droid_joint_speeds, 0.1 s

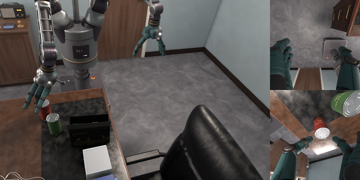R joints -13 51 -24 85 -20 51 41, 739 -308 944, -9 -23 -97, 87 -49 4, 85, tips 0 -23 232, 37 164 206, 0 90 236, -37 164 206. L joints 0 18 -29 106 -12 50 70, 558 499 1095, 0 -1 -100, 0 -100 1, 202, tips 0 120 232, 37 -117 235, 0 -117 235, -37 -117 235. Torso joints 143. Camera 1884 -137 1975, -69 29 -66, 30 95 10

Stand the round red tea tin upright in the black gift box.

[0.00, 0.00, 0.00, 0.00, 0.00, 0.00, 0.00, 0.56, 0.000, 0.000, 0.000, 0.000, 0.000, 0.000, 0.000, 0.000, 0.000, 0.000, 0.000, 0.000, 0.00, 0.00, 0.00, 0.00, 0.00, 0.00, 0.00, 0.00, 0.000, 0.000, 0.000, 0.000, 0.000, 0.000, 0.000, 0.000, 0.000, 0.000, 0.000, 0.000, 0.000]
